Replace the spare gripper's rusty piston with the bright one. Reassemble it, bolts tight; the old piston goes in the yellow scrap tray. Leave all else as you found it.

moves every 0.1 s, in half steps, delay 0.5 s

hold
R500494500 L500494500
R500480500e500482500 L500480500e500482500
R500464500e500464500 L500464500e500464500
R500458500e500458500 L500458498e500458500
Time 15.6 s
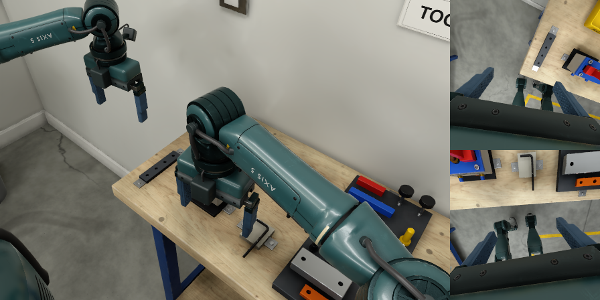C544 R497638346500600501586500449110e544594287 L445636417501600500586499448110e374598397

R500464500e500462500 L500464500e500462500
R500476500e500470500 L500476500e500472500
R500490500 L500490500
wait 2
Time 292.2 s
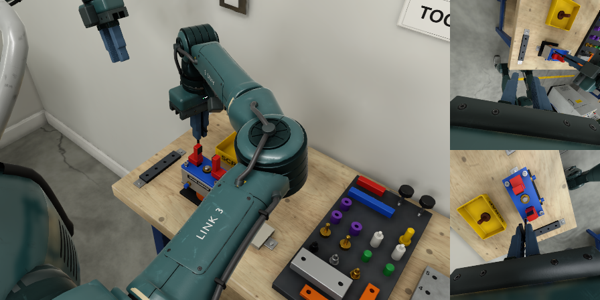C544 R486644404499600501415500448004e515588333 L444617437528590466569457442025e366585418

R498502506502610500500
R498502508502610498500
R500502508500612498500
R502500508500612500500
R502500508502610500500
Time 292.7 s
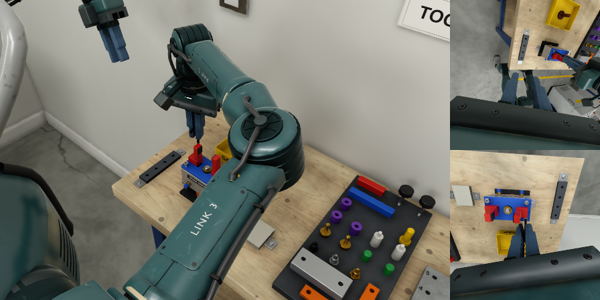C544 R485644404501600501413500549004e514586333 L444617437528590466569457442025e366585418

R504500508502610498500
R504500508500612498500e486486503
R504498506500602498500
R502492504500556498500
R502486500502502500500
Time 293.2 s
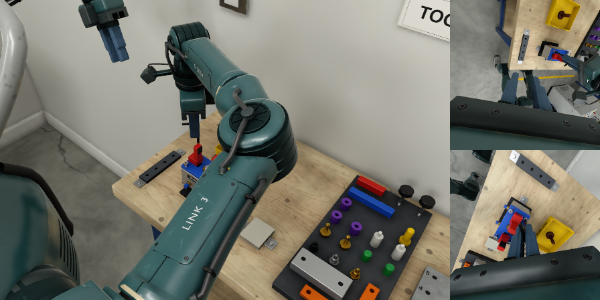C544 R484644405501600499501501600004e511584335 L444617437528590466569456442025e366585418

R498488498502446500500
R496496496500404500500
R498500494500388500500
R498502494500386500500
R500502494500386500500
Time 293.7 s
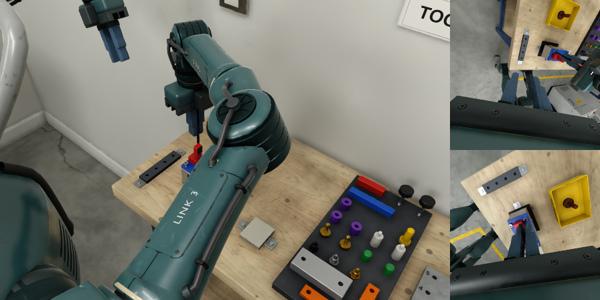C544 R484644406501600498577500564004e508581336 L444617437528590466569457442025e366585418

R500500494500386500500
R502500494500386500500
R504502494500386500500
R504500496500386500500
R506500498500386500500
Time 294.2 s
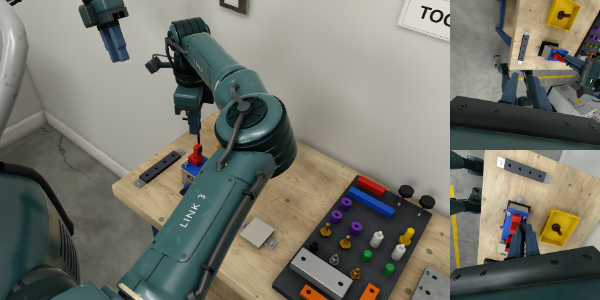C544 R484642405501600500506500600004e510582335 L444617437528590466569456442025e366585418

R504500498500386500500
R506502498500386500500
R506500500500386500500
R506500502500386500500
R506500504500386500500
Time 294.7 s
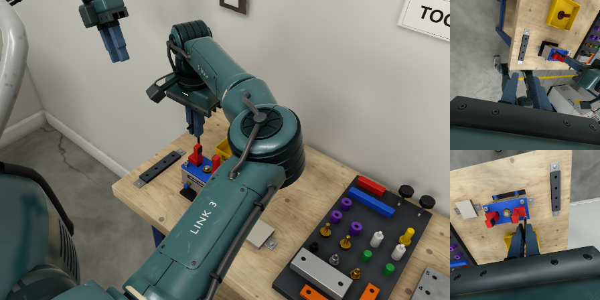C544 R485642404501600502414500552004e514585333 L444617437528590466569456442025e366585418

R504500504500386500500
R502502504500386500500
R502500506500386500500
R502500506500386500500
R500500506498386500500
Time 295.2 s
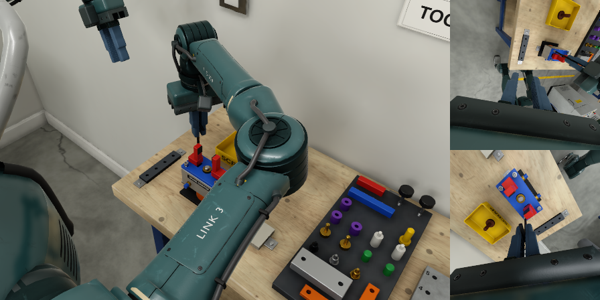C544 R486642404499600502415500448004e515588333 L444617437528590466569456442025e366585418

R498500506500386500500
R496500506500386500500
R496500504500386500500
R494502504500394500500
R496508502500434500500
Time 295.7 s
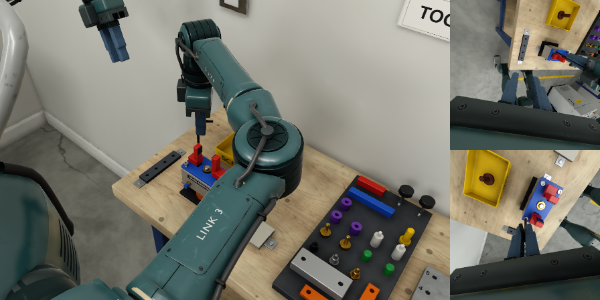C544 R487642405499600500507500400004e514590334 L444617437528590466569457442025e366585418

R500512500
R502508500500496500500
hold
hold
R502502498500550500500
